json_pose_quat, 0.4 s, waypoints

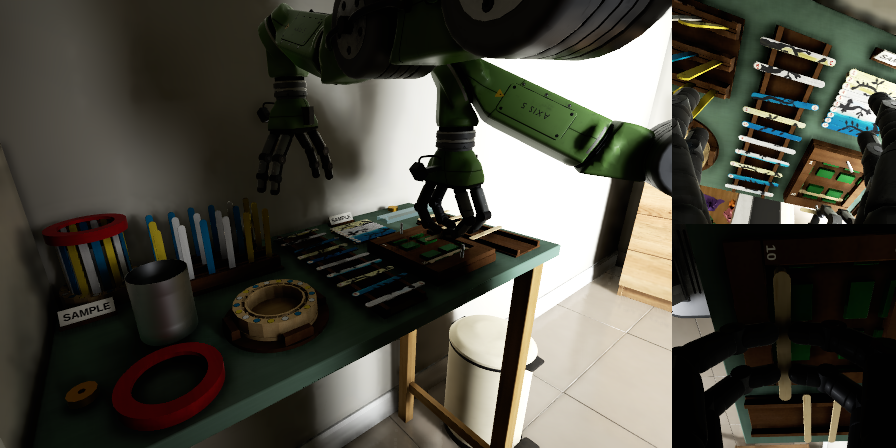R 358 -24 58, 0 -1 -100, 100 0 0, 5, tips 18 -11 130, 18 11 131, -18 11 131, -18 -11 131. L 588 152 147, 0 0 -100, 32 -95 0, 126, tips 18 74 147, 18 -74 147, -18 -74 147, -18 74 147. Base. Camera -18 440 280, 81 -50 -33, -54 -84 -4
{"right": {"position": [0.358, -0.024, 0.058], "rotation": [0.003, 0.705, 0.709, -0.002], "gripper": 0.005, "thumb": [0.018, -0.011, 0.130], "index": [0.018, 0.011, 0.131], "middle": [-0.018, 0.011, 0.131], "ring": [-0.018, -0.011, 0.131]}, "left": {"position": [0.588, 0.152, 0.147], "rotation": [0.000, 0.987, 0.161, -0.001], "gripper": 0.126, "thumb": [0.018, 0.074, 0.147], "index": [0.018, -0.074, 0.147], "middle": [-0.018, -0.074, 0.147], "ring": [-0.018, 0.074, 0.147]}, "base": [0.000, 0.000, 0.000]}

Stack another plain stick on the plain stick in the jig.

{"right": {"position": [0.358, -0.023, 0.053], "rotation": [0.000, 0.705, 0.709, 0.000], "gripper": 0.000, "thumb": [0.018, -0.008, 0.129], "index": [0.018, 0.006, 0.128], "middle": [-0.018, 0.006, 0.128], "ring": [-0.018, -0.006, 0.128]}, "left": {"position": [0.588, 0.151, 0.147], "rotation": [0.001, 0.987, 0.161, 0.001]}}
